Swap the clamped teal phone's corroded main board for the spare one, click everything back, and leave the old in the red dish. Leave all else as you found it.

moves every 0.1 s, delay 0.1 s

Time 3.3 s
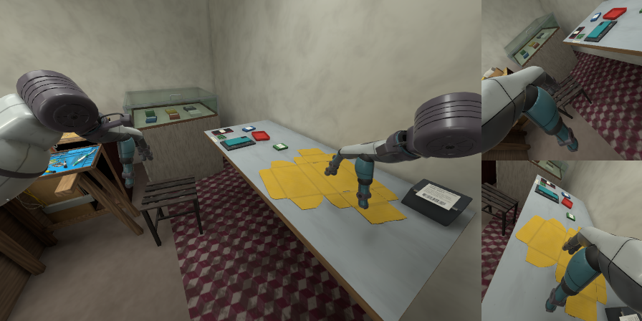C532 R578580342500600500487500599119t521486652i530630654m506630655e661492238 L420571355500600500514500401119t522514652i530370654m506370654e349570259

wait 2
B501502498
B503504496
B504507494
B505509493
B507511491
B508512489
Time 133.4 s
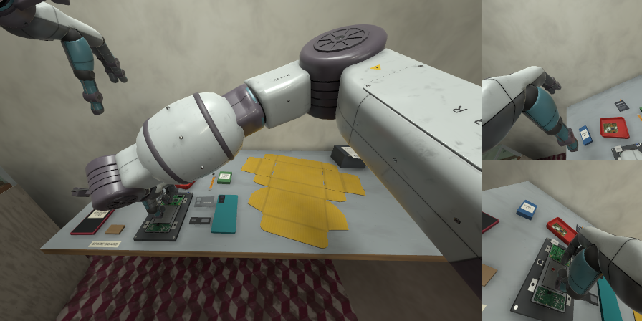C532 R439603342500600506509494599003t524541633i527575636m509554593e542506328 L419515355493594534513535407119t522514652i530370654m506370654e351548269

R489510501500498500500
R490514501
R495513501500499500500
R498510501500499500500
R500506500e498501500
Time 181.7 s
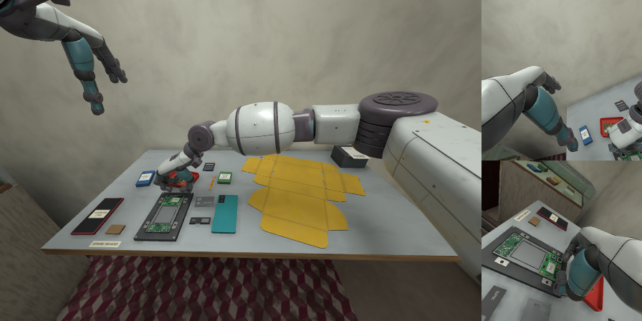C532 R441603360495600500400495507013t524534633i526582635m509554593e578529332 L419515355493594534513535407119t522514652i530370654m506370654e351548268

R504500515t500493501i499507500
R507500524t500490501i499510500e499506501
R510501532500500499500t500492502i499508501
R513500541500499499500i499505501
R515500548e495517502
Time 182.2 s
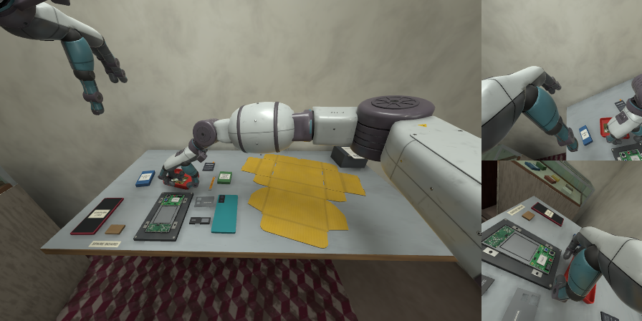C532 R444603370495600500400495507027t524525634i525591636m509554593e578532332 L419515355493594534513535407119t522514652i530370654m506370654e351548268

R517501552500499499500e491514502
R517501553e484512504
R516501553501499499500e482511503
R516501553501498499500e477511503
R516501553e472511503
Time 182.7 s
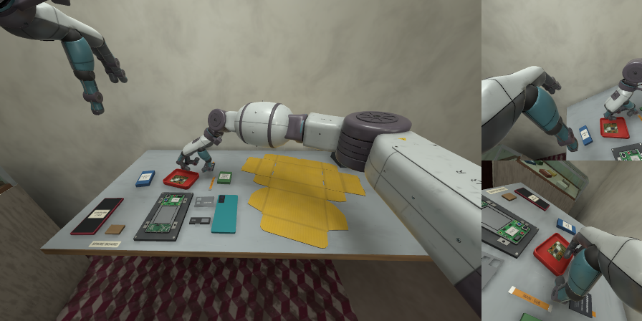C532 R452603396496600500400496505030t524523635i524593636m509554593e572540333 L419515355492594534513535407119t522514652i530370654m506370654e351548268

R515501551501499499500e466509503
R513500544
R510500534501500499500
R506500519
R502499507501500499500
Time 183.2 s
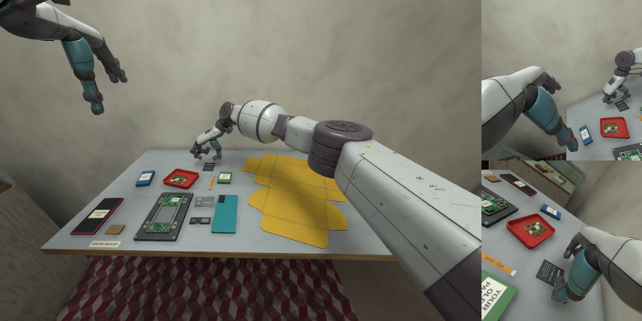C532 R460603420497600499400497503030t524523635i524593636m509554593e556545335 L419515355492594534513535407119t522514652i530370654m506370654e351547268

hold
hold
R500507495
R500513490
R500517487
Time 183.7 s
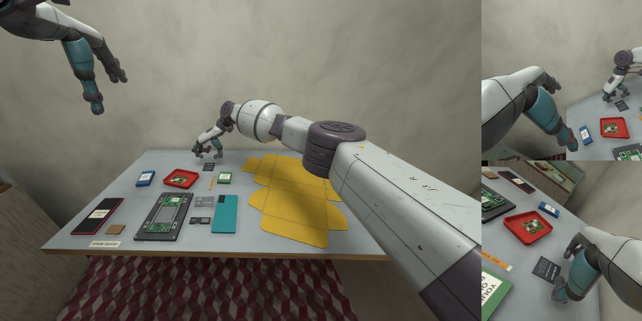C532 R460604421497600500400497503030t524523635i524593636m509554593e555545335 L419515355493594534513535407119t522514652i530370654m506370654e351548268

R499516488
R500515492e508503500
R500511496e504502500
R500508499
R499506499
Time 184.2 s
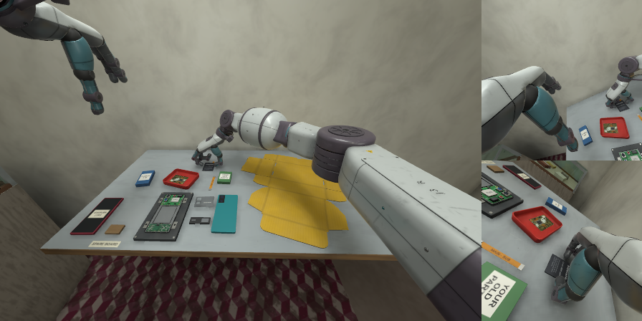C532 R461612416498600500400498503030t524523635i524593636m509554593e560548334 L419515355493594534513535407119t522514652i530370654m506370654e351547268

R500503500
hold
Rt500499500
hold
Rt500501499i500498499
R500502500t500505499i501495499
hold
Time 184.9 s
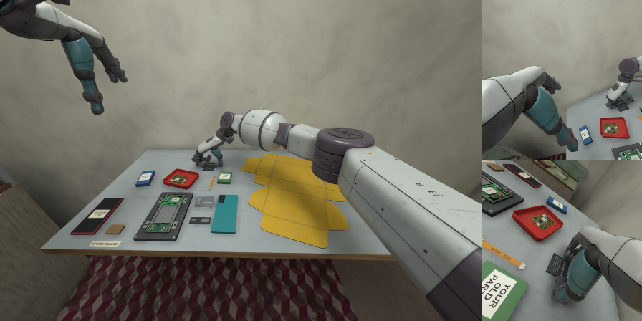C532 R460613416497600500400497503030t524523634i524593636m509554593e560549334 L419515355493594534513535407119t522514652i530370654m506370654e351548268

hold
Rt500502500i500496499m500500499
Rm500500497
Rt501502499m500500496
R500500500
R500498500m500500497
R500496500
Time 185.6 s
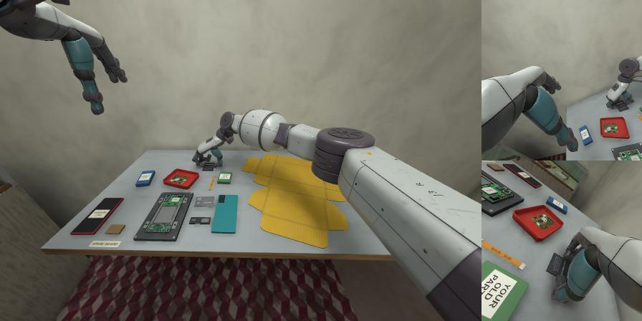C532 R461613416498600500400498503027t524525634i525591635m509554589e560549334 L419515355493594534513535407119t522514652i530370654m506370654e351548268

R499492500
R499485497t499505498i501494498m500500498
R497479492
R493480477t499506498i501493498m500500497e518483499
R489486461
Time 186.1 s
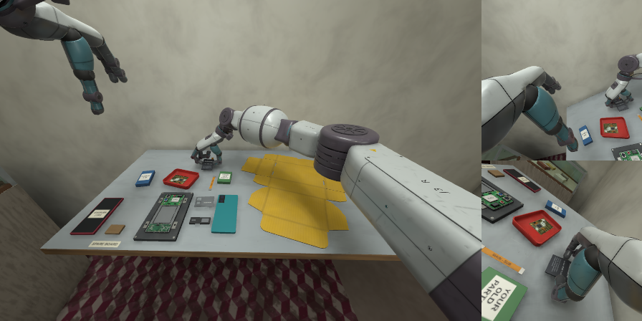C532 R460607414497600500400497503027t524525634i525591635m509554586e562546334 L419515355493594534513535407119t522514652i530370654m506370654e351547268

R485493450t500507498i501491498m500500498
R484498447e524488497
R483500446t500508498i501490497m500501498e519485497
R483499445t501509497i502490496m500501498
R483500444
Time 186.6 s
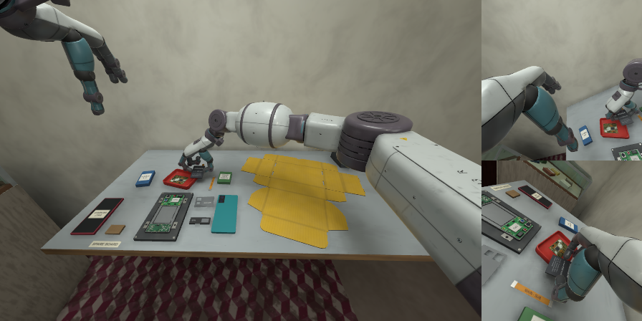C532 R452604390498600501400498503027t524525634i525590636m509555583e575538333 L419515355493594534513535407119t522514652i530370654m506370654e351548268

R483500445t500510497i502489496m500500498e507485498
R484500446
R483499446t500511497i502488496m500500498
R483500446e496483499
R484500449e493480499
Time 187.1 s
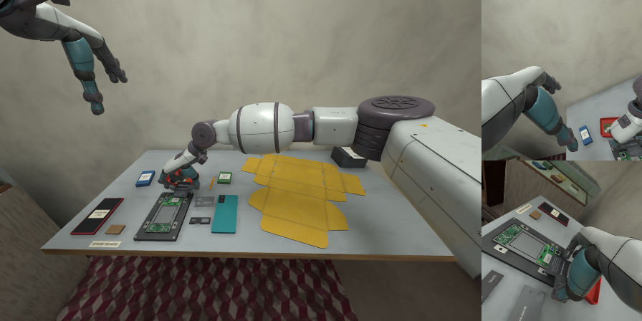C532 R444604362498600501400498503027t524525634i525590636m509555581e578531332 L419515355493594534513535407119t522514652i530370654m506370654e351548268

R487502458
R491503468m500501499
R494506480500499500500
R497508489
R498506496
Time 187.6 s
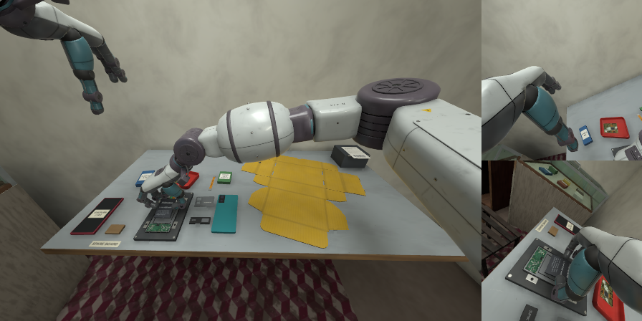C532 R438605342498600501400498502028t524525634i526590636m509556579e575524332 L419515355493594534513535407119t522514652i530370654m506370654e351547268

R499502499499500500500
R500500500
hold
hold
R501503500
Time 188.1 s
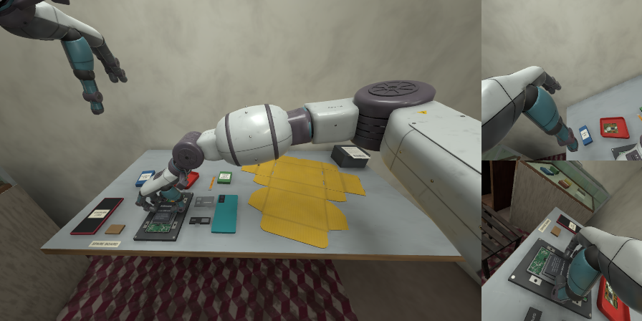C532 R437606341498600500400498502028t524525634i526590636m509556579e574525332 L419515355493594534513535407119t522514652i530370654m506370654e351547268

R501505500
R501506500
R500505500
hold
R501501500
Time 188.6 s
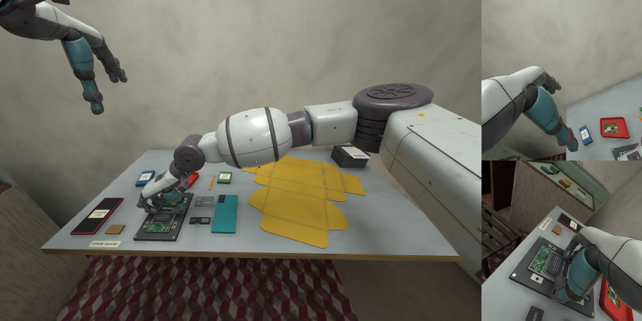C532 R438608341498600500400498502028t524525634i526590636m509556579e574526332 L419515355493594534513535407119t522514652i530370654m506370654e351547268

hold
R502501500e502495499
R502501500e502495499
Re500499500
hold
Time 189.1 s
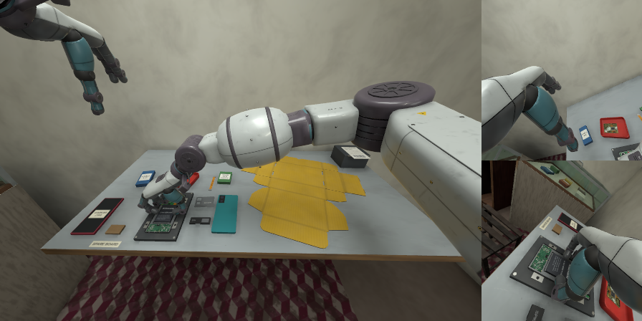C532 R438609341498600500400498502028t525525634i525590636m509556579e575525332 L419515355493594534513535407119t522514652i530370654m506370654e351548268

hold
R500501499
R499501499
R499501498
hold
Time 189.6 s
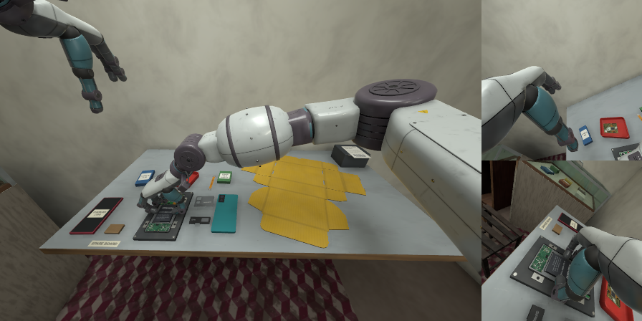C532 R438608341498600500400498502028t524525634i525590636m509556579e575524332 L419514355493594534513535407119t522514652i530370654m506370654e351547269

R500501498
R500500498
R500500498
R499501498
hold
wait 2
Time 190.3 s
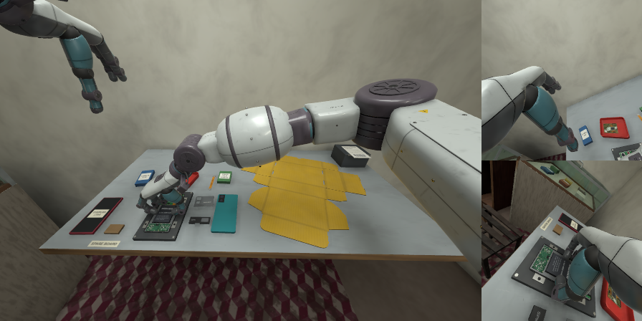C532 R438608340498600500400498502028t524525634i525590636m509556579e575524332 L419514355493594534513535407119t522514652i530370654m506370654e351547269

Rt501506498i501494498
Rt501500500i500499500
Rt500499500i500501500
hold
Rt500498500i500502500
Ri500502500
Rt499496503i499503501
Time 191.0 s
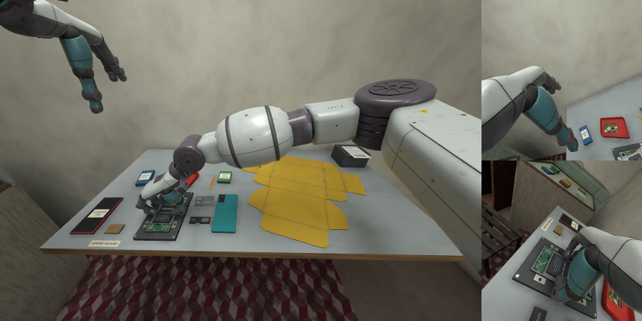C532 R438608339498600500400498502029t524524634i525591636m509556579e574524332 L419514355493594534513535407119t522514652i530370654m506370654e351547269

hold
R501497501t499496504
R503492503t499496503
R507488509500501501500t500498501m500500501
R514486518500502501500t501501498m500499506
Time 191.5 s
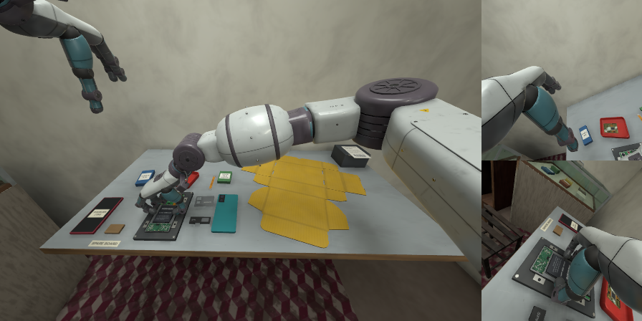C532 R438607340498600500400498502034t523520638i524594637m509556579e575523332 L419514355493594534513535407119t522514652i530370654m506370654e351547269

R523489529500503500500t501502497m500500507e520501496
R530495539500503500500t500502498m500500507e524503495
R533499544500503500500i500499500m500500507
R535501546500504500500m500499506
R535500547500504500500m500499505
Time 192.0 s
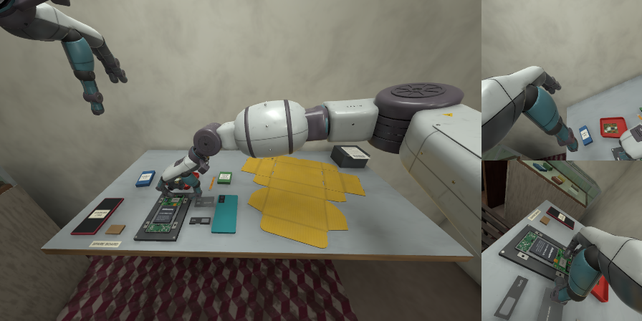C532 R450603356497600500400497507032t524522635i524594637m509556588e586526330 L419515355493594534513535407119t522514652i530370654m506370654e351548268

R535500546500504500500e520510495
R532500541500503500500e515508496
R527500535500502499500e510506497
R518500524
R508499511501501500500
